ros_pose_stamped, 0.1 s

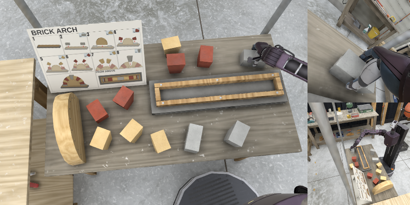R 641 -310 802, 0 -1 -100, 91 -42 0, 57, tips 13 -1 105, 17 68 106, 4 70 105, -10 67 102, -23 74 92. Base. Camera 252 305 1873, 30 -11 -95, -34 -94 0
pose: {position: {x: 0.6414, y: -0.3096, z: 0.8017}, orientation: {x: 0.844, y: 0.537, z: 0.000, w: 0.003}}
gripper: {position: 0.0573}
thumb: {thumb_x: 0.0126, thumb_y: -0.0009, thumb_z: 0.1047}
index: {index_x: 0.0175, index_y: 0.0678, index_z: 0.1056}
middle: {middle_x: 0.0038, middle_y: 0.0702, middle_z: 0.1054}
ring: {ring_x: -0.0105, ring_y: 0.0672, ring_z: 0.1023}
little: {little_x: -0.0232, little_y: 0.0741, little_z: 0.0920}
base: {forward: 0.0000, left: 0.0000, turn_left: 0.000}

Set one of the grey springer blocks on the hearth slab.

pose: {position: {x: 0.6407, y: -0.3090, z: 0.8016}, orientation: {x: 0.844, y: 0.537, z: 0.000, w: 0.003}}
gripper: {position: 0.0271}
thumb: {thumb_x: 0.0141, thumb_y: 0.0274, thumb_z: 0.1027}
index: {index_x: 0.0175, index_y: 0.0549, index_z: 0.1036}
middle: {middle_x: 0.0038, middle_y: 0.0610, middle_z: 0.1039}
ring: {ring_x: -0.0105, ring_y: 0.0634, ring_z: 0.1018}
little: {little_x: -0.0235, little_y: 0.0752, little_z: 0.0917}
